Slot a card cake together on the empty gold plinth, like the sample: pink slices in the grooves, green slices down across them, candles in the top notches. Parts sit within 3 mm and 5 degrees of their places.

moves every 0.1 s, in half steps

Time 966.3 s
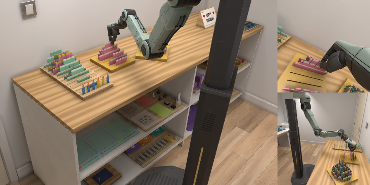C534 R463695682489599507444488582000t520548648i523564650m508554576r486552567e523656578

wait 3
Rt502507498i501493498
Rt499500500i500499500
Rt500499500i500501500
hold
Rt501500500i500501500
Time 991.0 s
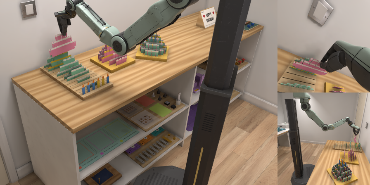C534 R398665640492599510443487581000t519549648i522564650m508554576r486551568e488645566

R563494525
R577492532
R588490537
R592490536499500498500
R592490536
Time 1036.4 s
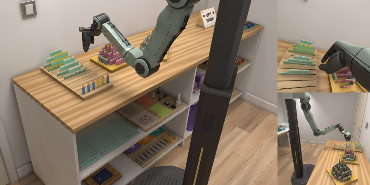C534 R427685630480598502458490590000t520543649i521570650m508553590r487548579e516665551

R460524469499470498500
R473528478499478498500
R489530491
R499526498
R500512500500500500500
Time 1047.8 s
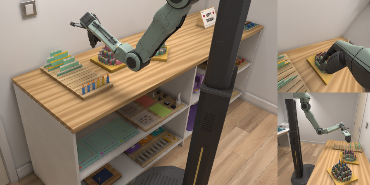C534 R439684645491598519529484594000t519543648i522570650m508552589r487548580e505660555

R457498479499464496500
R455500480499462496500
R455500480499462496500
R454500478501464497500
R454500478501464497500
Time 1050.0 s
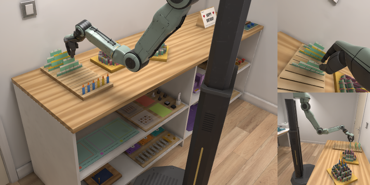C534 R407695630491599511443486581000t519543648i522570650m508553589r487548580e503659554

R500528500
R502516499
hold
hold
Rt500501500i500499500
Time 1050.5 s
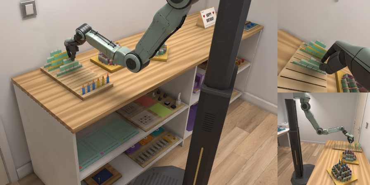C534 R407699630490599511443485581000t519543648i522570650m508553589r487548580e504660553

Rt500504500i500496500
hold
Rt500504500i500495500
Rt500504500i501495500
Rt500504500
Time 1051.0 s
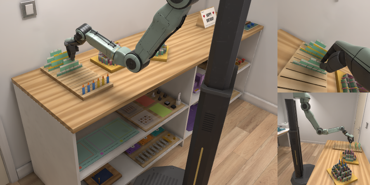C534 R407699630490599511443485581000t519547649i522565651m508553589r487548580e504660553

Rt500503499i500497499
Rt501508497i501491496m500500497r500500497
Rt501513495i502486494m500500496r500500496
Rt502514494i503486494
R500498500t502515495i503486495m500500496r500500496
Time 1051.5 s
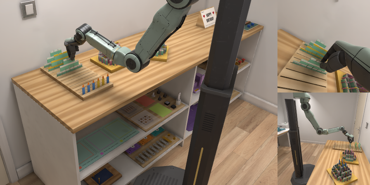C534 R407699630490599511443485581000t519548648i523564650m508553585r487548576e504660553

R500492500t502514495m500500496
R500484500r500500497
R500478500i501485494m500500496r500501497
R500472500
R500458500m500500496r500501497
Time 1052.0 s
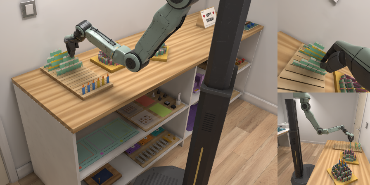C534 R407694629490599511443485581000t519548648i522564650m508553580r487549571e504660554

R498448501
R498452501m500501497r500501497
R500466500
R500482500
Rr500501499
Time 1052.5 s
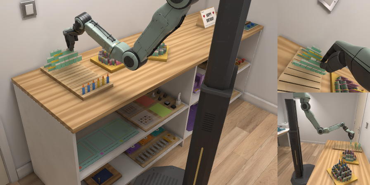C534 R407684630490599511443485581000t519548648i522564650m508554576r487551568e501658555

hold
hold
R508484504498506501500
R520468511498514501500
R533464524500522500500
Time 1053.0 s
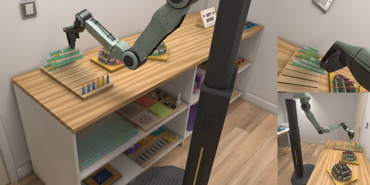C534 R410680631491599511449486585000t519548648i522564650m508554576r486551568e501658556

R543468531500530500500
R551474536499534498500
R552478537499536498500
R552482537500536500500
R554484536500536500500
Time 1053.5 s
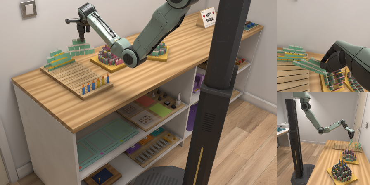C534 R424673642494599513479486597000t519548648i522564650m508554576r486551568e501657558

R554484536499538498500
R553482539499538498500
R553482539499538498500
R552484537499536498500
R552484537499536498500
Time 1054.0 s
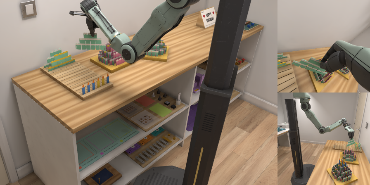C534 R439669652499599513514487598000t519548648i522564650m508554576r486551568e499654564

R552484537499536498500
R552484537501536497500
R552482537502536499500
R552482537500536500500
R553482539499538498500
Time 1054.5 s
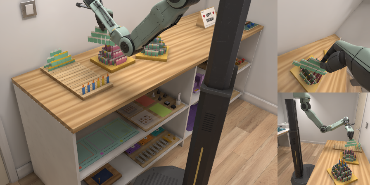C534 R454664663503599512547488587000t519548648i522564650m508554576r486551568e497648571

R552484537499538498500
R554484536500536500500
R554486536500536500500
R552492537499536498500
R548504535499532498500
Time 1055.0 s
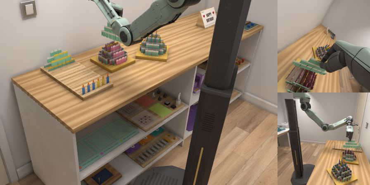C534 R468661673507599509574488566000t519548648i522564650m508554576r486551568e496640582

R539516529500526500500
R523526516500516500500
R507528503
R499518498
hold
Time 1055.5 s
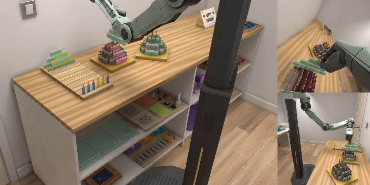C534 R472667676508599509581488558000t519548648i522564650m508554576r486551568e497638585

R500500500
hold
hold
R500502500
R499506498
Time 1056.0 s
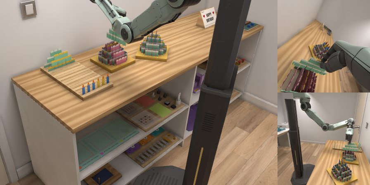C534 R472667676508599509581488558000t519548648i522564650m508554576r486551568e497638585

R501516497
R500524500
R501532502
R500536500t503514495
R500540500
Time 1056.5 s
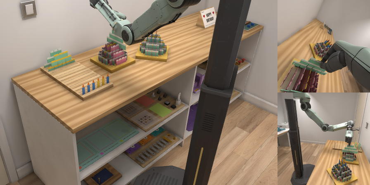C534 R473675676508599508581488558000t520548648i522564650m508554576r486551568e498640584

R500540500
R500540500
R500540500
R499540498
R499540498
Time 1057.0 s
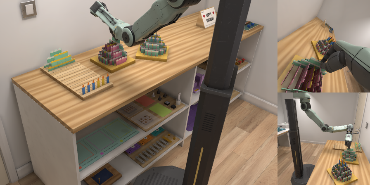C534 R472687676508599508581488558000t520548648i522564650m508554576r486551568e499641583

R500540500
R500536500
R502530499
R500522500
R500512500
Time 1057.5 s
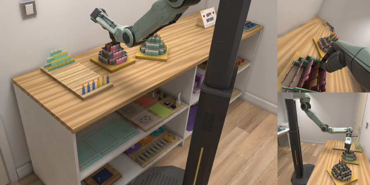C534 R473695676508599508581488558000t520548648i522564650m508554576r486551568e499642583

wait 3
Rt501507498i501493498
Rt499500500i500499500
Rt500499500i500501500
hold
Rt501500499i500501499
Rt501499500
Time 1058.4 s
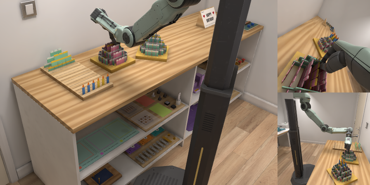C534 R472695676508599509581488558000t519546648i522566650m508554576r486551568e499642583

Rt501497500i500503500
Rt500497500i499503500
Rm500500501r500500501
Ri500502500m500499506r500498506
Rm500499505r500499506
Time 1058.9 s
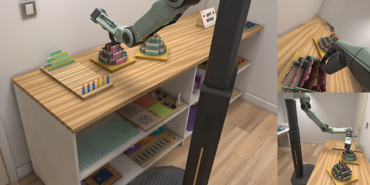C534 R472695676508599509581488558000t520543648i522569650m508553580r487550571e499642583

Ri500501500m500499509r500499506
Rr500499506
Rm500500506r500499506
Rt500499501r500499504
R500488500m500500503
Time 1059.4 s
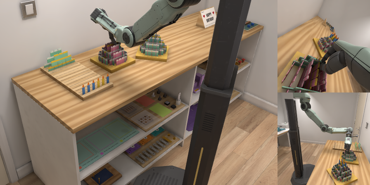C534 R473695676508599508581488558000t520543649i522569650m508552588r487549579e499642583

R500468500
R489454495500496500500r500500501
R472450487500486500500
R456460482502476499500
R443478476502468499500
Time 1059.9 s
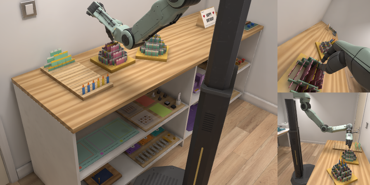C534 R465684673507599510572488568000t519542649i522569650m508552590r487549580e498643580

R439492474500464500500
R437496475500464500500
R437500475500466500500
R437502475500466500500
R437500475501464502500
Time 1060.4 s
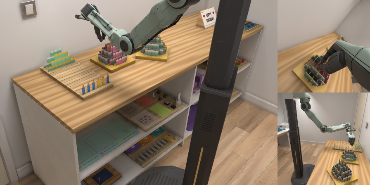C534 R448683666504599512545487588000t519542649i522569650m508552590r487549580e496647573

R437500475501464502500
R439500474501464502500
R440500476501466502500
R437502475500466500500
R437502475500464500500
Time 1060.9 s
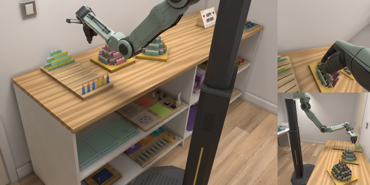C534 R430684659500599513513487598000t519542649i522569650m508552590r487549580e495649567

R438500477501464502500
R437500475501464502500
R437500475501464502500
R438500477501466502500
R438500477500466500500
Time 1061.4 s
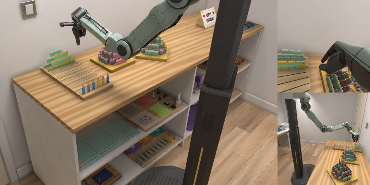C534 R412684652495599514479486597000t519542649i522569650m508552590r487549580e493649565

R437500475500464500500
R438502477501464502500
R438506477499464503500
R441512477499468503500
R449522479501472502500
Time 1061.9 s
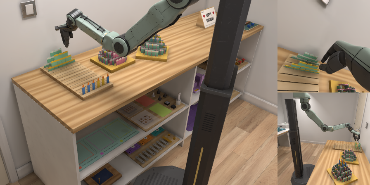C534 R395686645492599512449486585000t519542649i522569650m508552590r487549580e489646566

R464530486500478500500
R484532494
R497524499
R503512501
hold
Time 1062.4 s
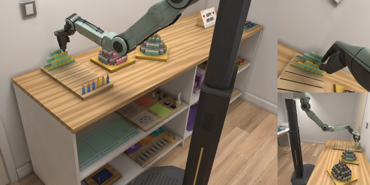C534 R392692644491599511443486581000t519542649i522569650m508552590r487549580e488645566

hold
hold
R500518500
R500534500
R500536500
R498526501
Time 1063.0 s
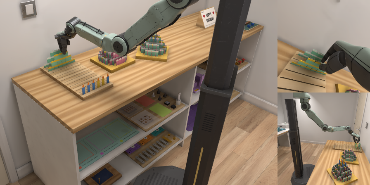C534 R392697644491599511443486581000t519542649i522569650m508552590r487549580e488645566

R500514500
hold
hold
R500500500t500503500
Rt500506500i500497501
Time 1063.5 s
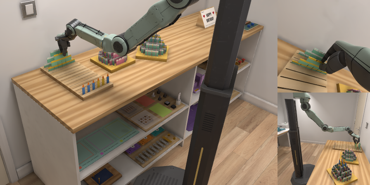C534 R392699644491599511443486581000t520543649i522569650m508552590r487549580e488645566

hold
Rt500506499i501495500
R500498500t500501499i501495499
R500492500t500507498i501492498m500500499r500500499
R500484500t501512496i502487495m500499496r500500496
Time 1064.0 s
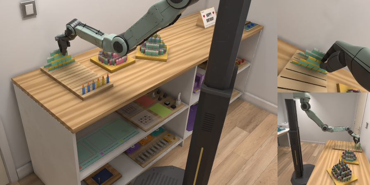C534 R392699644491599511443486581000t520548649i522565651m508552590r487549580e488645566

R500478500t502517494i503485494
R500472500m500500496r500500496
R500458500m500500496r500500497
R500450500m500500496r500500497
R500454500i501485494m500500496r500500497
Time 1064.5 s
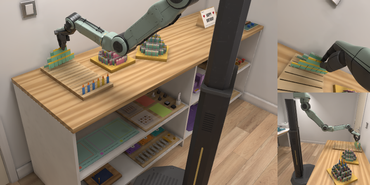C534 R392689644490599511443485581000t520550648i524565650m508552583r487549574e488645566

R500466500m500500496r500501497
R500480500
Rm500500496r500501497
hold
Rm500501498r500501497
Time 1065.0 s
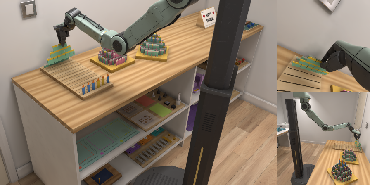C534 R392684644491599511443486581000t519550648i522565650m508552577r487550570e488644566

R503498501
R511484502500506500500t503515495m500502499r500501498
R522470507500514500500
R538464513500522500500
R550470517498530501500
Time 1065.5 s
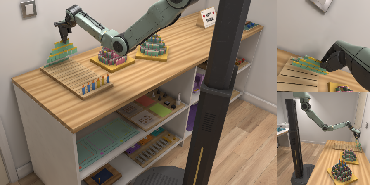C534 R397679646491599512452485586000t519549648i522564650m508554576r487551567e489645566

R557476519499534503500
R560478520500536500500
R560482520500538500500
R561484522500538500500
R561484522499538498500
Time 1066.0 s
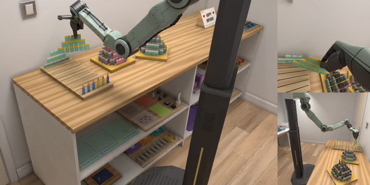C534 R413673652493599514484485598000t519549648i522564650m508554576r487551567e492648566

R561482522499538498500
R561482522500538500500
R562484521500538500500
R561484522500536500500
R561484522500536500500
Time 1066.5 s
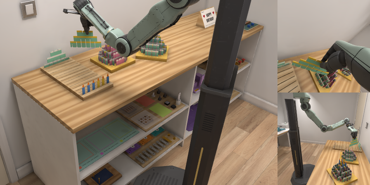C534 R430668658497599515519486597000t519549648i522564650m508554576r487551567e492647568

R562484523499538498500
R561484522499538498500
R561482522500538500500
R561482522500538500500
R561484522500538500500
